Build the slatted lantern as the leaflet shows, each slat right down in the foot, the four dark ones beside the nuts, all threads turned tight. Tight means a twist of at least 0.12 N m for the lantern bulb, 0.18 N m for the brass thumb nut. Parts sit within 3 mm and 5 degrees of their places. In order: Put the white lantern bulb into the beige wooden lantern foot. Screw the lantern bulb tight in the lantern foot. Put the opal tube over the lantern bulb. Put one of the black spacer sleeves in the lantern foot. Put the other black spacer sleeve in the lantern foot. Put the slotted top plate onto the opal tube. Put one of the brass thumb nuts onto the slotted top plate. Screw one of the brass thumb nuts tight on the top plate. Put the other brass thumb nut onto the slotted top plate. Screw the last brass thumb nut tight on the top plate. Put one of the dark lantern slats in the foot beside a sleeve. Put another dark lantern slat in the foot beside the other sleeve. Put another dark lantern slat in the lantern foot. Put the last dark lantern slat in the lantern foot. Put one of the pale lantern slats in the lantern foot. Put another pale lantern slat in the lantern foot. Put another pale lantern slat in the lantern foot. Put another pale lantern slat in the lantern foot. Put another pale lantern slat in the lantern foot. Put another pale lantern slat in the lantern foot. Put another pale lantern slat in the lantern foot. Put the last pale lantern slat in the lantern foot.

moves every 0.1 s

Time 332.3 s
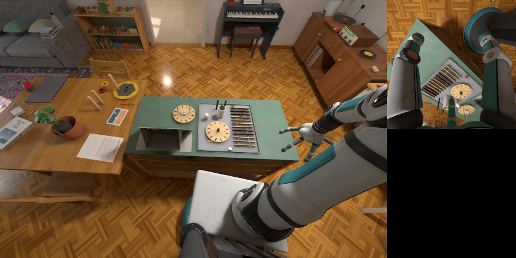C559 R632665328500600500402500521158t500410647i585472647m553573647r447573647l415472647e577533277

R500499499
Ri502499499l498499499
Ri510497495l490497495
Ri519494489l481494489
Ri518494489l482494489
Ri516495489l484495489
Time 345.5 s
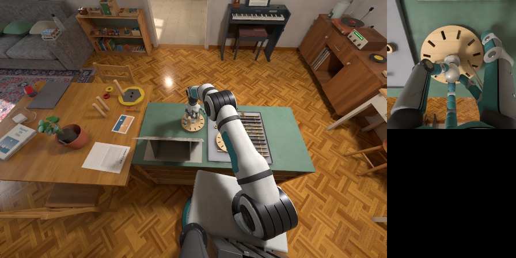C559 R498722414500600500445500584029t500477646i589471645m514519646r488517646l411471646e523599335

R501499499500522500500
R501499499500544501500
R501499498500553501500
R501499498500553500500r505490495l500500499
R501499498500553500500
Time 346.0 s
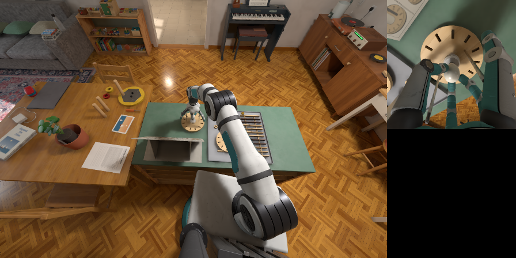C559 R498722414500600499524501597029t500477646i589471645m514519646r488517646l411471645e524599335

R500499498500550500500
R501499499500531500500
R501499499500511500500
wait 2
Rt500509496m495494497r505493496
Rt500503499m498498499r502498499
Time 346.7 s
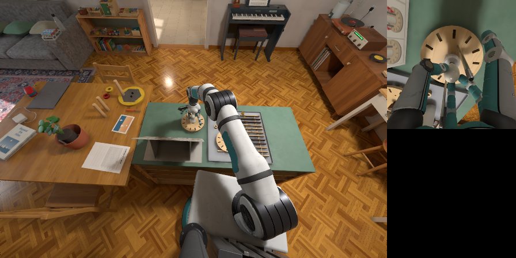C559 R498722414500600499558501581030t500477646i589471645m513519646r487517646l411471645e524599335

Rt500499500m500501500r500501500
R500499499500498500500
R500495499501488500500t500499500m501501500r499501500
R500491499501475500500
R500489499501462500500t500498500i502500499m502502500r498502500l498500499
R500491498500452500500i508498496r497504500l492498496
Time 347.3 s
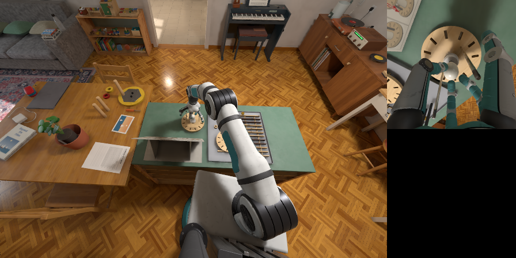C559 R498719414500600500527500596034t500475646i590471645m515520646r486519647l411471644e524597334

R500493499500448500500t500498500i515495491l485495491
R501494499500447500500i515495490m501501500l486495492
R501496499500460500500t500499500i512496491l489496492
R501498499500482500500i510497492l491497493
Rl492498494
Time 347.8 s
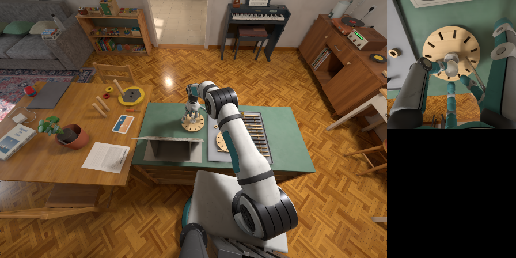C559 R498717414500600500454500589039t500472646i607465633m516522646r483522647l394465634e524595334

hold
Ri503499498r501500500l497499497
R501498499501499500500t500503500m498498500r503497500
R501498499501498500500t500504500m498497500r503496500
R501498498500498500500t500504500r503496500
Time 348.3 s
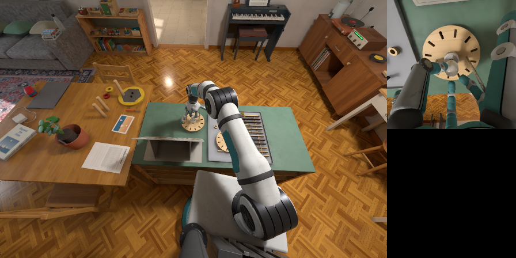C559 R498717414500600501452499588034t500475646i613463629m515520646r486520647l388464629e524595334

R501499498500498500500t500504500m498496500r503496500
R501500499500498500500t500504500m498497500r503496500
R500500498500498500500t500504500m498497500
R500502498t500501500m499499500r501498499
R501505499t500506497i498500502m497496498r504495497l501500502
